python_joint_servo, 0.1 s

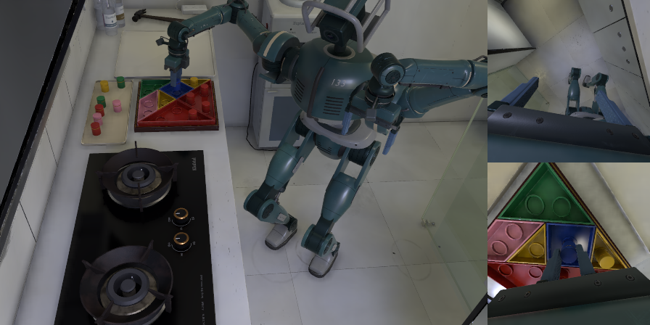R joints 77 119 -75 118 -88 89 -108, 224 -551 74, 3 -9 -100, -96 -29 0, 29. L joints -9 134 40 110 -40 96 -138, 329 256 294, 0 0 -100, 0 -100 0, 110. Torso joints 263. Base. Camera 1269 536 1021, -61 -43 -67, -62 78 6
right.servo_j([1.349, 2.084, -1.302, 2.053, -1.528, 1.558, -1.878])
right.gripper.move(0.029)
left.servo_j([-0.152, 2.333, 0.705, 1.912, -0.702, 1.672, -2.411])
left.gripper.move(0.110)
torso.move(0.263)
base.move(0.000, 0.000, 0.000)

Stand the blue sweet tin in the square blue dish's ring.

right.servo_j([1.339, 2.086, -1.340, 2.057, -1.545, 1.514, -1.876])
right.gripper.move(0.026)
